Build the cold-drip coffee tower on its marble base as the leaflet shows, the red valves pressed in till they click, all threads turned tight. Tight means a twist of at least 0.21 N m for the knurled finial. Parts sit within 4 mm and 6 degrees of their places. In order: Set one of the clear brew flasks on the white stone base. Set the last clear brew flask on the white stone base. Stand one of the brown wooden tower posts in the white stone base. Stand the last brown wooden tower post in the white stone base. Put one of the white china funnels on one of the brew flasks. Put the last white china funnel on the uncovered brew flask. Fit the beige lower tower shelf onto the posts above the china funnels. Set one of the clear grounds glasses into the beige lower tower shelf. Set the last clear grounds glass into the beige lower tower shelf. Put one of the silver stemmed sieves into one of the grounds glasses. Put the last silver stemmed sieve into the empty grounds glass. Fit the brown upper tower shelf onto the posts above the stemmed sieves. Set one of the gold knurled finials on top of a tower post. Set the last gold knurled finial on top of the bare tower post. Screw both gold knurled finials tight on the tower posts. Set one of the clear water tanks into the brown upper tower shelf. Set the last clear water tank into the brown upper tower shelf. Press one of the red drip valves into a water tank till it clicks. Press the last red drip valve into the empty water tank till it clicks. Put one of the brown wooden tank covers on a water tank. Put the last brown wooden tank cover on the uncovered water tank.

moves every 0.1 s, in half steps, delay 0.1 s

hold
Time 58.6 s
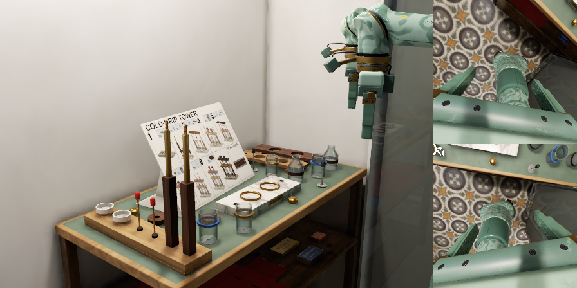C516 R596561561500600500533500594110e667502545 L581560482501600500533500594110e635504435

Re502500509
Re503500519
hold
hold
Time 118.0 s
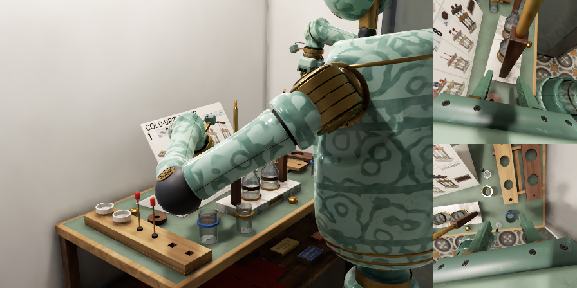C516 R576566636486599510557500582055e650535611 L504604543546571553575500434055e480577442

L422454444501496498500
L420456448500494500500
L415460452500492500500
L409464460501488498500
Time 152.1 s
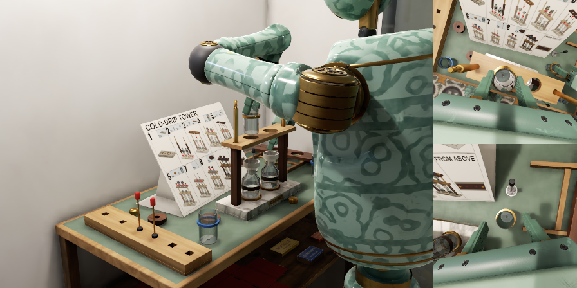C516 R548613633468594512534500594069e635546616 L524567567472594519557501582043e495524500

hold
R498508499 L499502494
R497518498 L497508493
R497534498 L499512494
R498544499501500503500 L501512498
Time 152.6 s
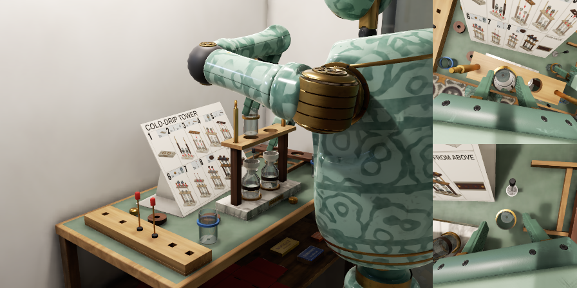C516 R547615633468594512534500594069e635547616 L523568566472594519557501582043e494524499

R498538499 L501512498
R501526498 L501516498
R501516498 L501532498
R501510498 L500548500e496542499
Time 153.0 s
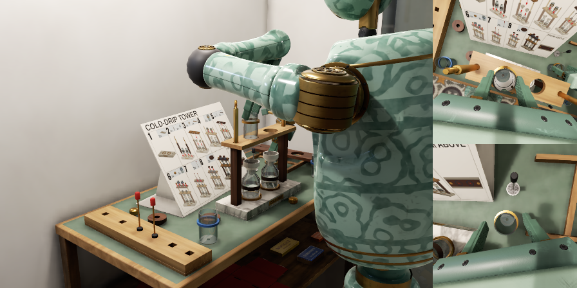C516 R547624633467594512534500594069e633550616 L523572566472594519557501582043e494528499

L500548500e497544501
L501538498
L501524498
L501514498
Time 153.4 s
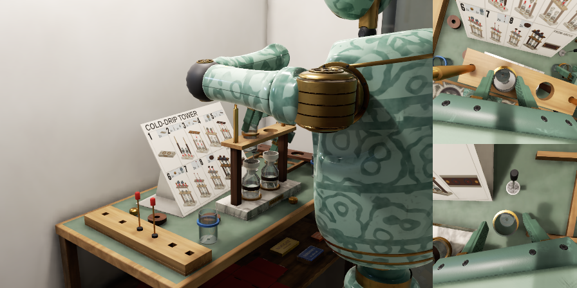C516 R547625633467594512534500594069e633550616 L523580566472594519557501582043e493534499

hold
hold
R500500500500500500460
R500500500500500500460
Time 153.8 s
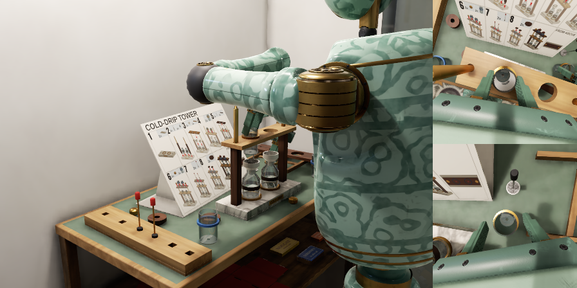C516 R547624633467594512534500594069e633550616 L523582566471594519557501582043e493535499

R500498500500500500460
R500498500500500500490
R500498500500500500490
R501498498500500500490
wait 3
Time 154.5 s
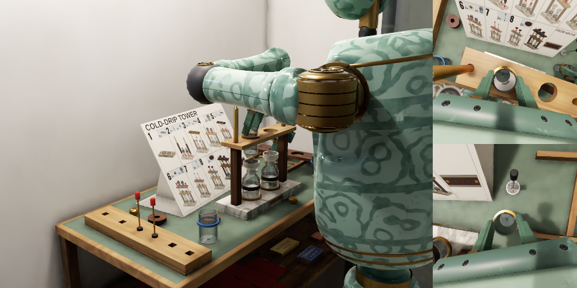C516 R547624633467594512534500594043e633550616 L523582566471594519557501582043e493535499

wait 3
L501502498501500498522
hold
L498502499500500500500
hold
R500494500 L501492498
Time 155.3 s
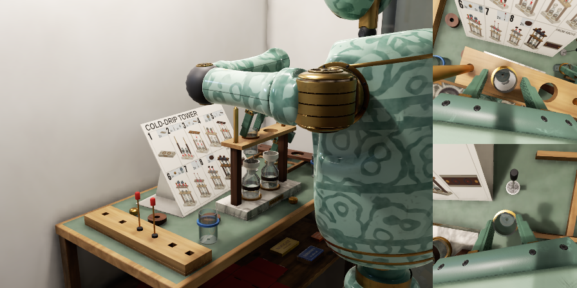C516 R547624633467594512534500594043e633550616 L523582566472594519557500582065e493536499

R500484500 L503482499
R499464497 L501468498
R501446496 L503452495
R503424492 L509448482
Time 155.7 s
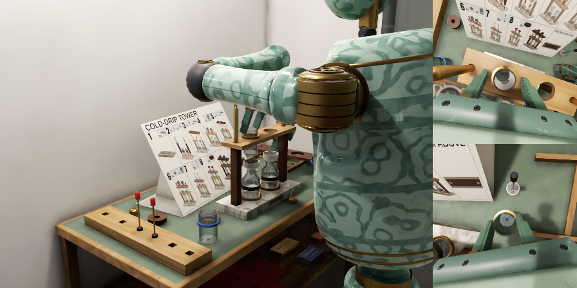C516 R547621633467594512534500594043e634549616 L523579566472594519557501582065e493533499

R502406489 L517460466499500497500
R502396487 L518476447496500495500e483476479
R498392482 L510490430494500494500
R493392478500502500500 L490496417494500494500
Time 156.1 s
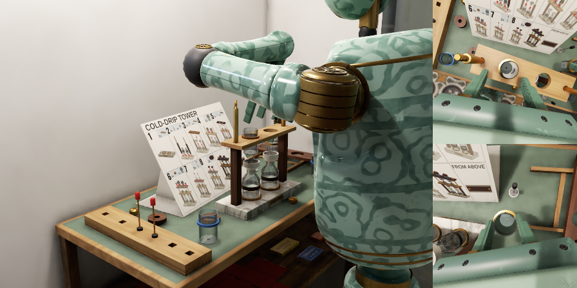C516 R547603631467594512534500594043e637544616 L526571560473595518557500582065e491525496

R489394473498504499500 L468494410495498492500
R482400462498504499500 L449492410495498492500e442500417
R471408450500506500500 L437490414493500493500e445504409
R461422439500508500500 L432488418493500493500e453506407
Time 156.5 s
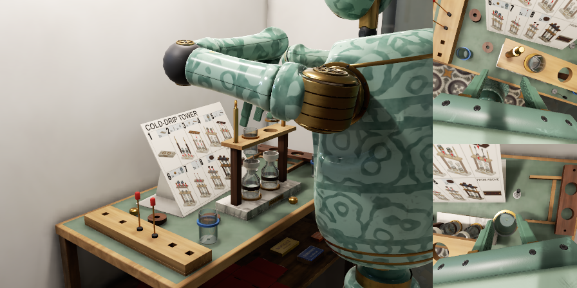C516 R545581625467594512536500593043e635539617 L520569542477596516557500582065e481523482

R454440425500510500500 L430486424494500494500e460506404
R457452412499514497500 L430488428494500494500e465512403
R470458404498516499500 L432490432494500494500
R489464407500516500500 L436494437496498495500
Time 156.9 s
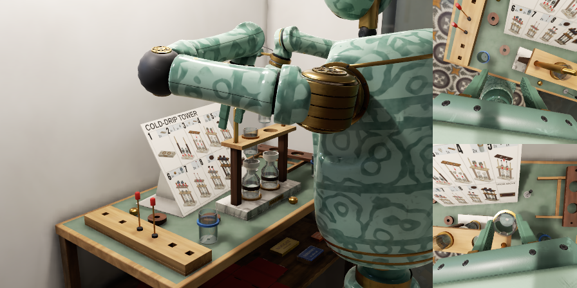C516 R536566608470594516545500589043e619532619 L504567524483598512557500582065e471525457

R510472416500516500500 L442496443495498497500
R522488426498514499500 L452500457
R525504435498512499500 L467506474497500498500
R521514454498510499500 L482508488
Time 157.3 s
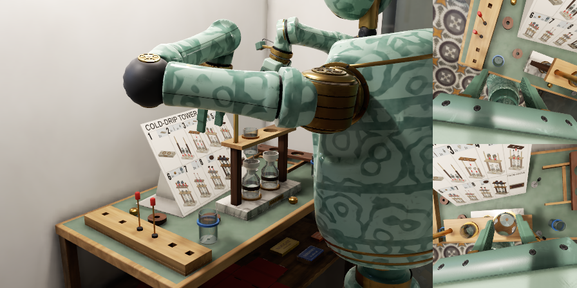C516 R537562593471594519554500584043e614527619 L494566515485598510557500582065e469527446

R512520474
R505518489 L498500499
hold
hold
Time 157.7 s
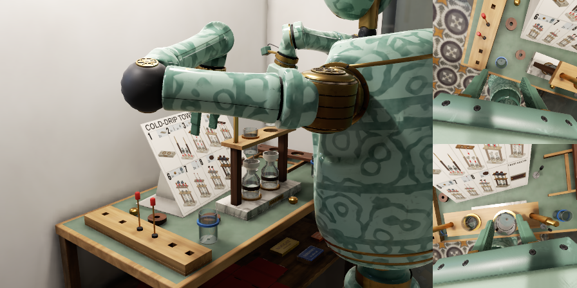C516 R540566586472594520557500582043e612526618 L491567513486599509557500582065e469528443

hold
R500502500
R500506500
R500510500
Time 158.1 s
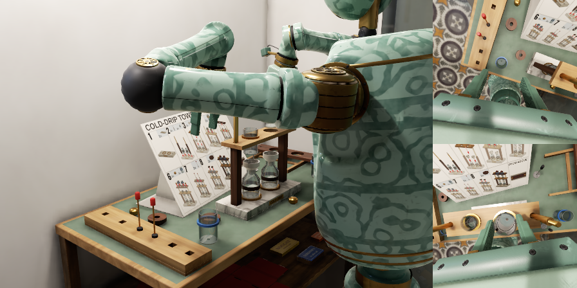C516 R540567586472594519557500582043e612526619 L491567513486599509557500582065e469528443

R498510499
R501510498
R501510498
R501514498
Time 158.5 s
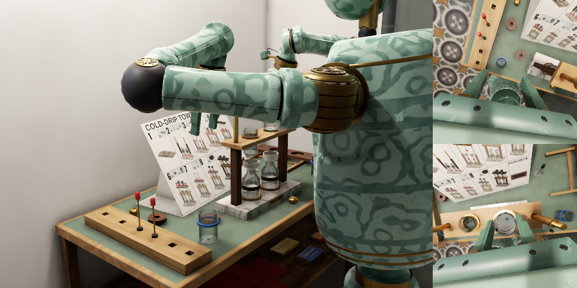C516 R540569586472594519557500582043e612528619 L491567513486599509557500582065e469528443

R501522498
R502536501
R502548501
R503544499
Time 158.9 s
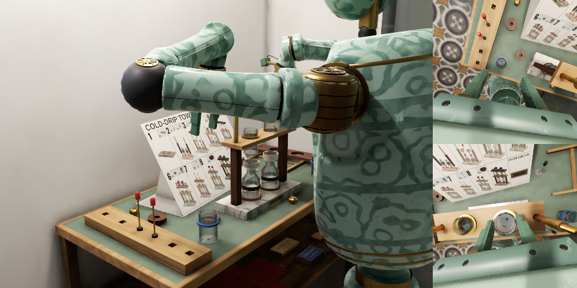C516 R540575586472594519557500582043e612531619 L491567513486599509557500582065e469528443

R501530498
R501518498
R501510498
hold
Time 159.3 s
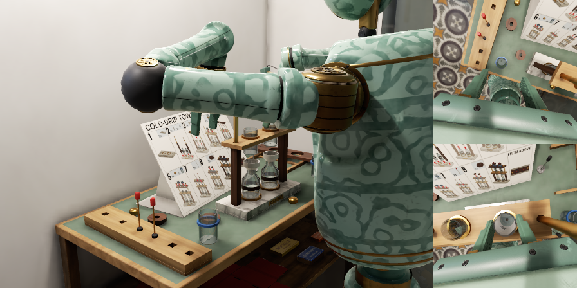C516 R540582586472594519557500582043e613535619 L491567513486599509557500582065e469528443

hold
R500502500
R500502500500500500522
hold
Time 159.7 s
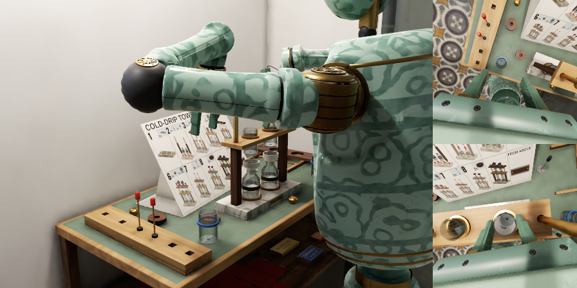C516 R540582586472594520557500582055e613535619 L491567513486599509557500582065e469528443

hold
hold
R501494498
R501486498
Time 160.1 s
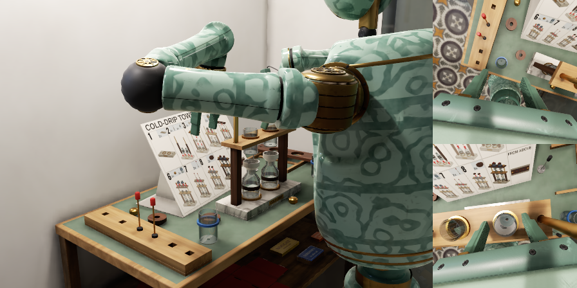C516 R540582586472594520557500582065e613535619 L491567513486599509557500582065e469528443

R501470498
R503448499
R504428498
R508416495
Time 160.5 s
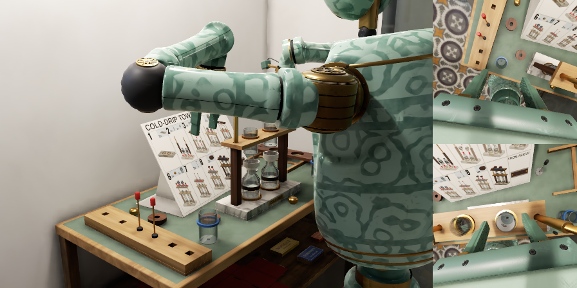C516 R540574586472594520557500582065e613532619 L491567513486599509557500582065e469528443

R513412492498500499475
R517410492
R528424494496498495500
R550462499493494488500
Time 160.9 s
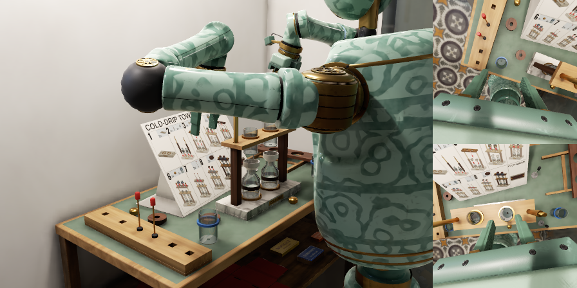C516 R543556585472594519557500582040e614521618 L491567513486599509557500582065e469528443

R570504510493492486500
R581534526493488488500
R583550537494486491500
R583556542495486492500
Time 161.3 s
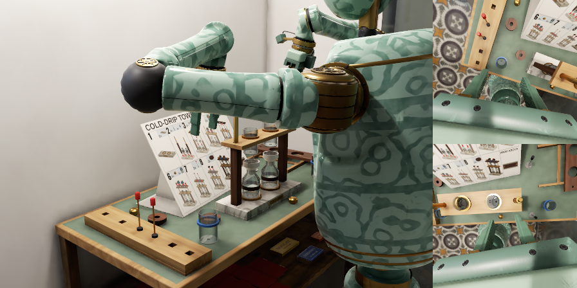C516 R560559589479597511550501587040e632525617 L491567513486599509557500582065e469528443

R581556543498486492500
R579556544500486493500
R574562544499488494500
R566572538499490497500
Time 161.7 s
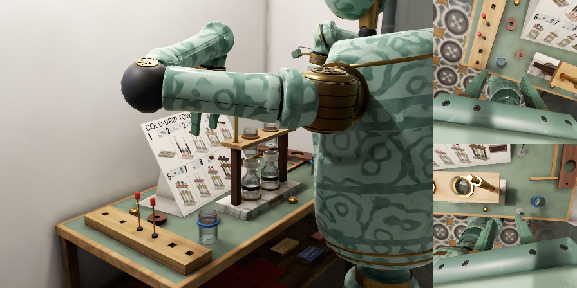C516 R574569597482598508542500591040e650532611 L491567513486599509557500582065e469528443

R554584530499490497500
R542592523499492497500
R534596517501494498500
R526598512501496498500
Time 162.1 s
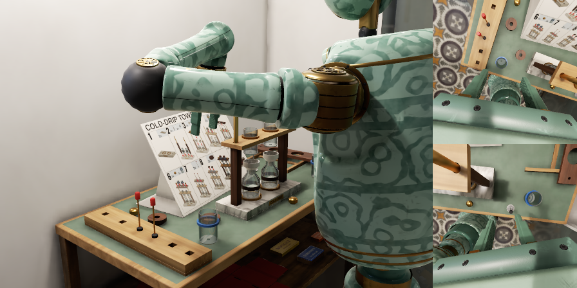C516 R585588603483598506536501593040e665535602 L491567513486599509557500582065e469528443

R519596508e508512495
R511586505 Le499508502
R506568502
R503546499
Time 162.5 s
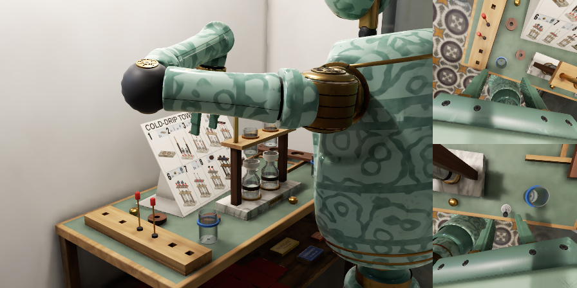C516 R588607605484599506534500594040e668537599 L491567513486599509557500582065e469528444

R501526498
hold
R498502499
hold
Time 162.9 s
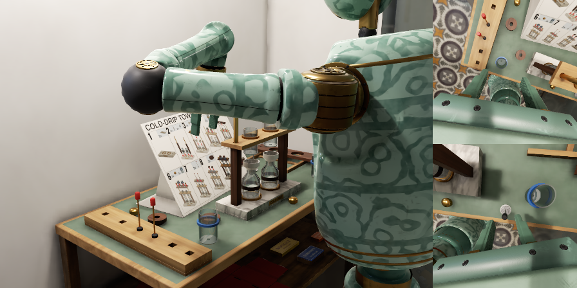C516 R589612605484599506534500594040e667537600 L491567513486599509557500582065e469529444

hold
hold
R500506500
R500516500500498500500
R498528499
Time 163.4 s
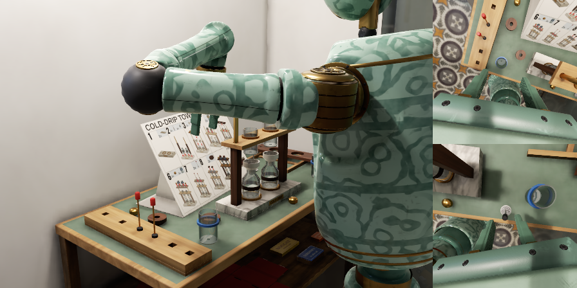C516 R588613605484598506535500594040e666537601 L491567513486599509557500582065e469529444

R498534499
R499530497
R500518500
R501510498
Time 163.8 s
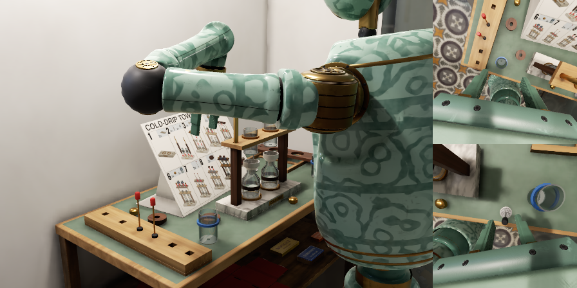C516 R588619605484599506534500594040e664538603 L491567513486599509557500582065e469529444

R501508498
R500504500
hold
hold
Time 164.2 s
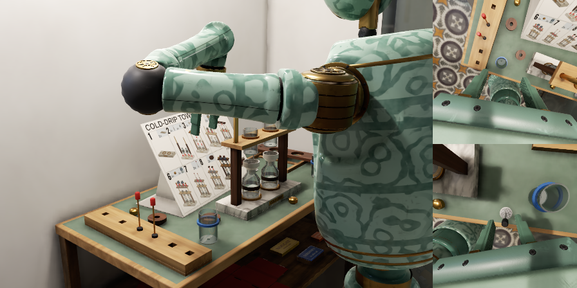C516 R588621605484599506534500594040e663538603 L491567513486599509557500582065e469529444

R500498500502500501460
hold
R501500498500500500500
hold
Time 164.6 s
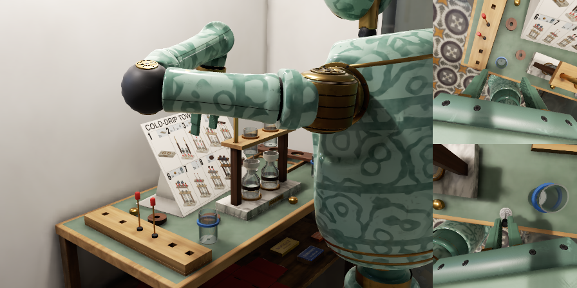C516 R588621605483598506534500594012e663538603 L491567513486599509557500582065e469529444

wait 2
R501490498
R501476498
R499456497
R501440496
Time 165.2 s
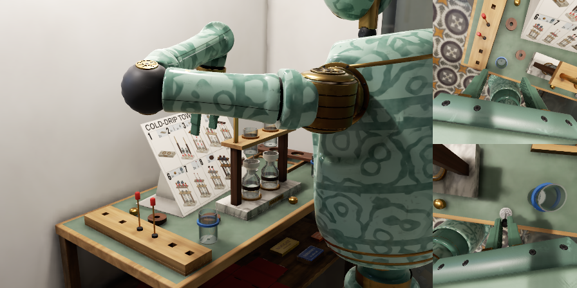C516 R588619605483598506534500594012e664538602 L491567513486599509557500582065e469529444

R498420492
R496404488
R491398485
R488396482
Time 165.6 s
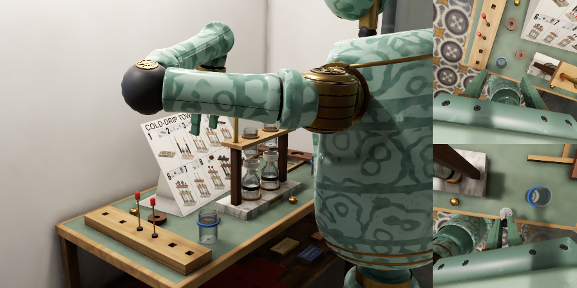C516 R587603603483598506534500594012e668536599 L491567513486599509557500582065e469529444

R480398480499500497500
R472400477
R460406474498500496500
R449412469
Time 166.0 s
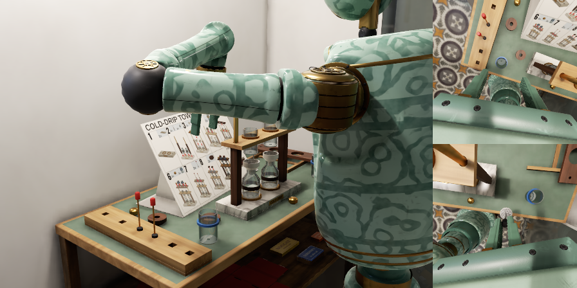C516 R584581599484599507534499594012e664534603 L491567513486599509557500582065e469529444

R434424462498500496500e396478557 Le500498500
R425436458498500496500
R419444457
R415452452
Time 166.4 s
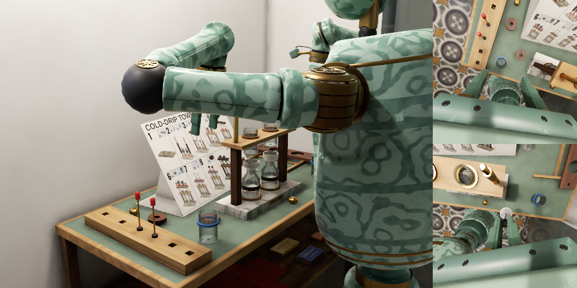C516 R569564591487599505534499594012e637528616 L491567513486599509557500582065e469529444

R413458450
R411466449499500502500
R411476447
R409482446499500504500
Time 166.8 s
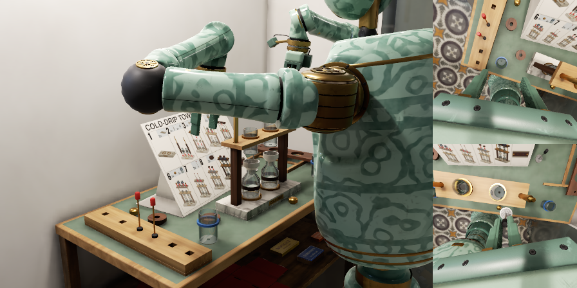C516 R550556581488599505534499594012e612519617 L491567513486599509557500582065e469529444

R412490448501500506500
R419494452501500506500
R426502459501500506500
R435506465
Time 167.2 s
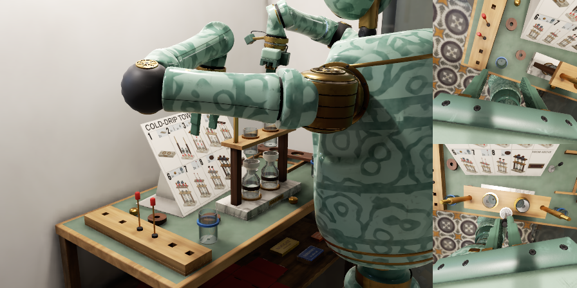C516 R534554571486599506534499594012e596515614 L491567513486599509557500582065e469529444

R453510477499500504500
R471510486
R488508497
hold
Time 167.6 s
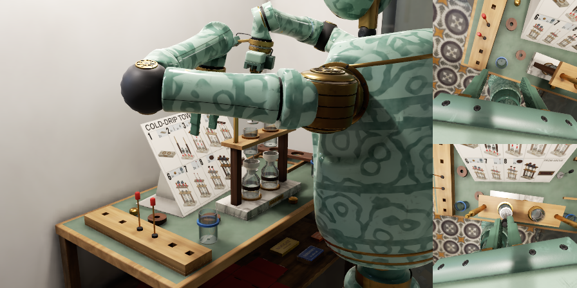C516 R524556566484599506534499594012e586515610 L491567513486599509557500582065e469529444

hold
R501498498
hold
R501504498
R500508500
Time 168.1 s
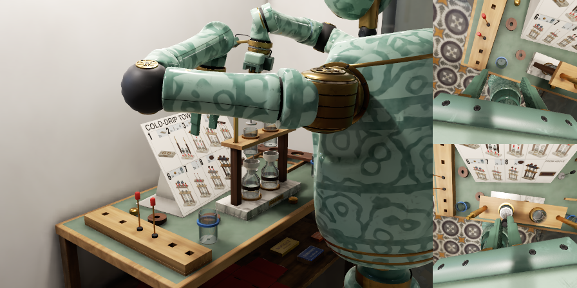C516 R523556566484598506534500594012e585516610 L491567513486599509557500582065e469529444

R500510500
R501512498
R501512498
R500514500e498516503
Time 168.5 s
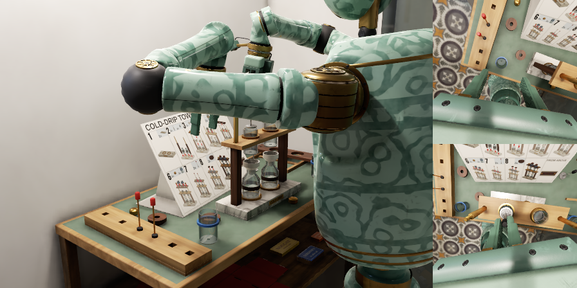C516 R523559566484599506534500594012e585517610 L491567513486599509557500582065e469529444

R500524500e497526505
R500538500
R502554501
R503564499
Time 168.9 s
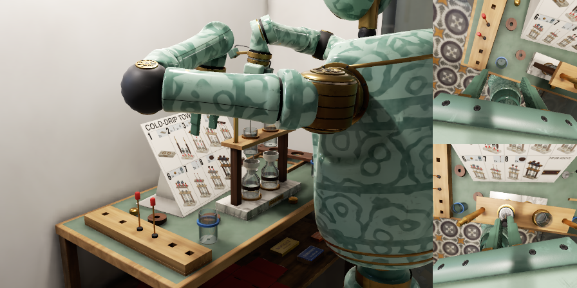C516 R523567566484599506534500594012e584524612 L491567513486599509557500582065e469529444

R503558499
R503544499
R501526498
R501514498
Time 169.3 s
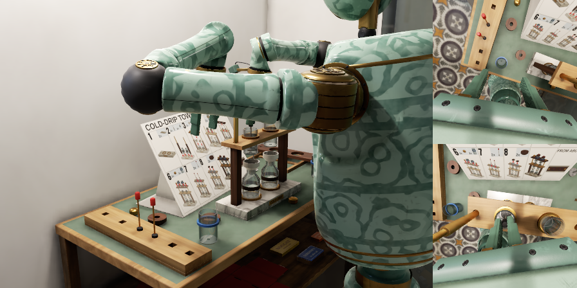C516 R523576566484599506534500594012e585530612 L491567513486599509557500582065e469529444

hold
hold
R500500500500500500517
hold
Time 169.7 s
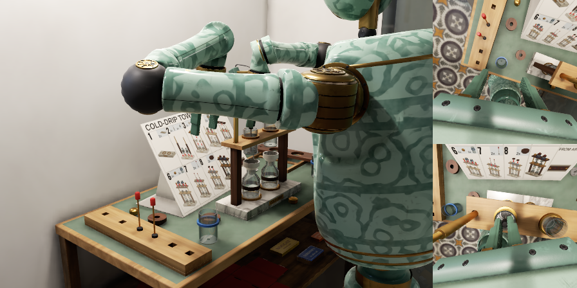C516 R523577566484598506534500594014e584531612 L491567513486599509557500582065e469529444

hold
hold
hold
R502488501
R502476501
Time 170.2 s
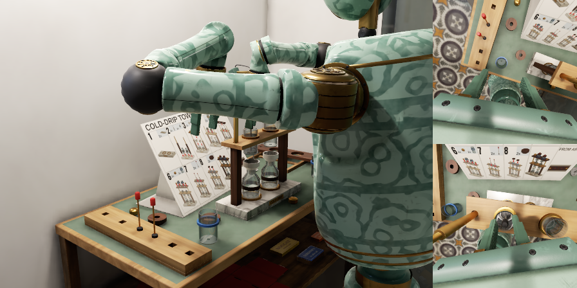C516 R523577566484599506534500594029e584531612 L491567513486599509557500582065e469529444

R503456499
R502444504
R492448523e507478500
R481464545500500500512
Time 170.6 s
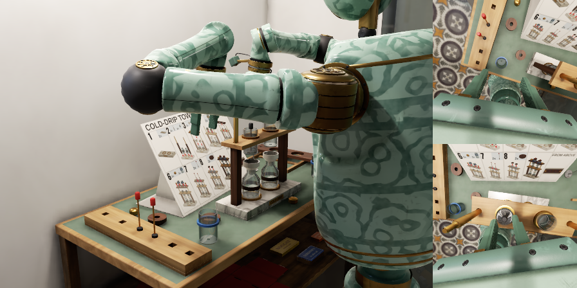C516 R523567568484598506534500594029e586525612 L491567513486599509557500582065e469529444

R472492561
R470514571
R475528582
R487532594
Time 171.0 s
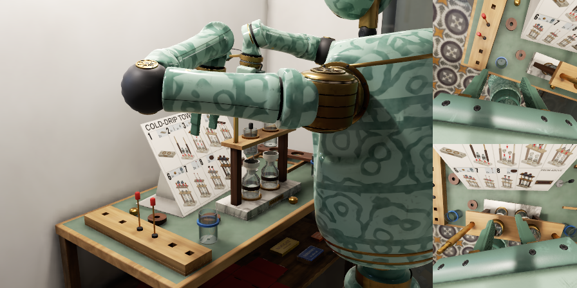C516 R518567580484599506534500594041e587527613 L491567513486599509557500582065e469529444

R501536598
R509536599
R518536597
R523536596
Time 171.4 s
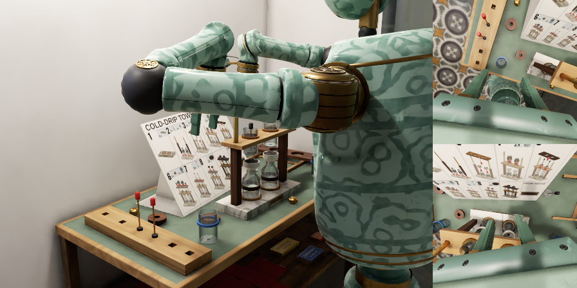C516 R518575601484599505534500594041e594535616 L491567513486599509557500582065e469529444

R527536594e541536507
R530536593
R533538593
R534540591
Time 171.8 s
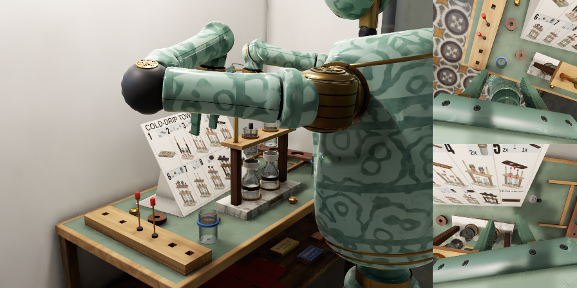C516 R523583621484599505534501594041e602542618 L491567513486599509557500582065e469529444

R533548586
R530558582
R525570571
R521578559
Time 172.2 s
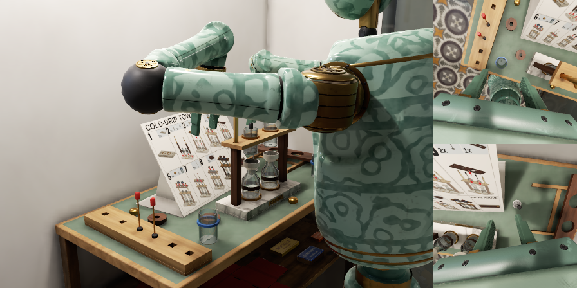C516 R530594639484599505534501594041e608547618 L491567513486599509557500582065e469529444

R514576540
R508568524
R502550511
R501532503
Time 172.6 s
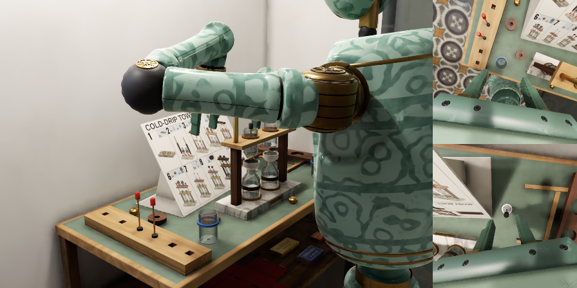C516 R532609647484599505534501594041e609553617 L491567513486599509557500582065e469529444

R498514499
hold
hold
hold
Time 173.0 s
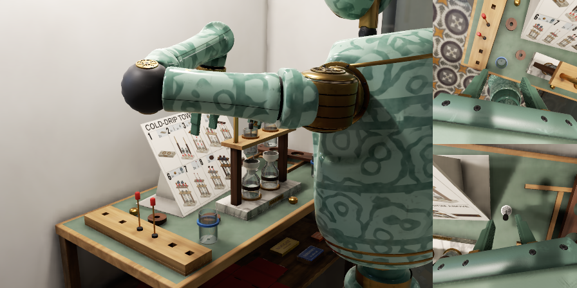C516 R532612647483598506534500594041e608555616 L491567513486599509557500582065e469529444

R502506501
R500516500501500498500
R500528500
R500534500
R500528500
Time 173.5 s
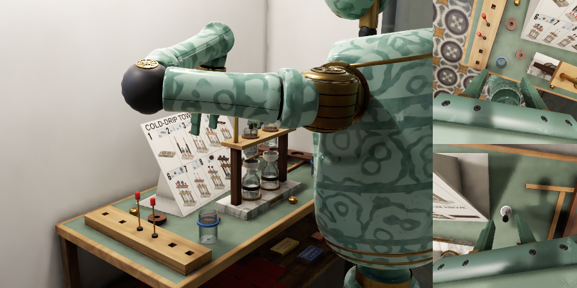C516 R532616647484599506534500594041e607557616 L491567513486599509557500582065e469529444

R500518500
R501510498
R501508498
hold
